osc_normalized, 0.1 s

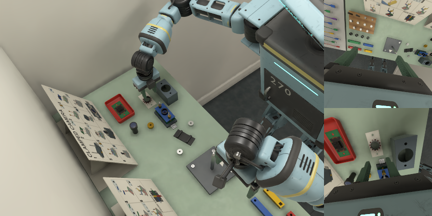R 407 -477 93, 0 0 -100, -100 0 0, 44. L 485 116 405, 0 0 -100, 0 -100 0, 110. Base. Camera 761 294 1208, -26 -50 -83, -81 58 -9

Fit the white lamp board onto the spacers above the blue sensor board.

[0.008, -0.054, -0.081, 0.000, 0.000, 0.000, 0.20, 0.000, 0.000, 0.000, 0.000, 0.000, 0.000, -1.00, 0.000, 0.000, 0.000]
